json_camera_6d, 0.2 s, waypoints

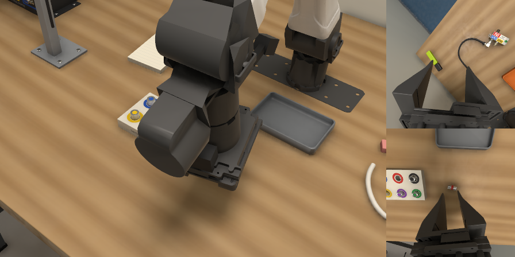R 54 20 635, 11 55 82, 92 27 -30, 30. L 489 243 286, -40 82 42, 4 -44 89, 75. Camera 523, 1 -70 -71
{"right": {"position": [0.054, 0.020, 0.635], "rotation": [0.388, -0.788, 0.478, 0.915, 0.267, -0.303], "gripper": 0.030}, "left": {"position": [0.489, 0.243, 0.286], "rotation": [-0.918, -0.370, -0.145, 0.038, -0.445, 0.895], "gripper": 0.075}}

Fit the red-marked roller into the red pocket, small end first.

{"right": {"position": [0.061, 0.029, 0.635], "rotation": [0.130, -0.877, 0.463, 0.992, 0.115, -0.061], "gripper": 0.030}, "left": {"position": [0.489, 0.243, 0.286], "rotation": [-0.918, -0.370, -0.145, 0.038, -0.445, 0.895], "gripper": 0.075}}
